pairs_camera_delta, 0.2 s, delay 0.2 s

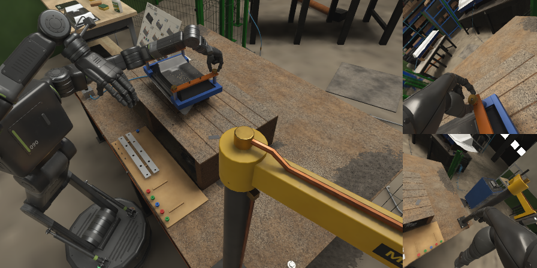R -245 -112 747, 5 69 72, 94 21 -26, 96, tips 15 -12 123, 21 106 124, 4 106 125, -13 107 122, -28 104 102. L 63 -315 1248, 5 68 73, -82 44 -36, 5, tips 4 -33 125, 26 -63 125, 6 -44 73, -10 -41 65, -21 -40 59. Base. Camera 1090, -5 -69 -73

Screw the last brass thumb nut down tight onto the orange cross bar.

R: position x=+0 y=+0 z=+0 | L: position x=+0 y=+0 z=+0 rotation rx=+0.0 ry=+0.1 rz=+0.0 grip=-1 thumb thumb_x=-8 thumb_y=+0 thumb_z=+0 index index_x=+7 index_y=+0 index_z=+0 middle middle_x=+0 middle_y=+0 middle_z=+1 ring ring_x=+0 ring_y=+0 ring_z=+0 little little_x=+0 little_y=+0 little_z=+0 | base forward=+0 left=+0 turn_left=+0.0
